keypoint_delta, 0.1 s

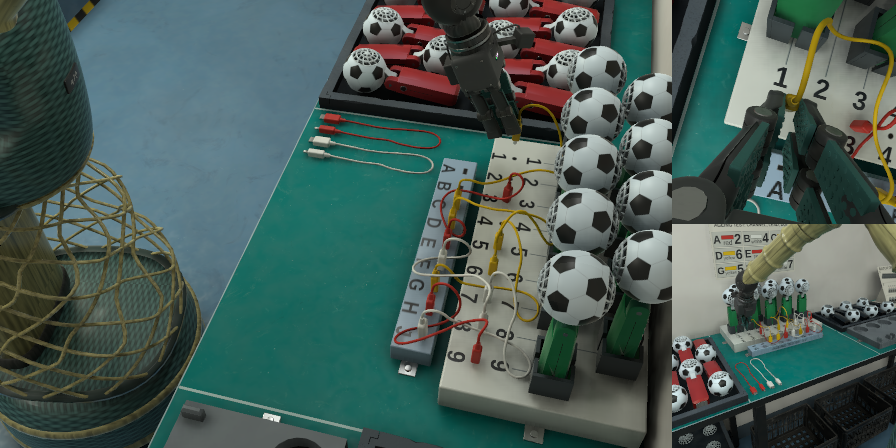R 222 766 932, 39 92 -12, -28 -1 -96, 11. Camera 889, -4 73 69, 100 5 0

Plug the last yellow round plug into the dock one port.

R501521500500499494503499504
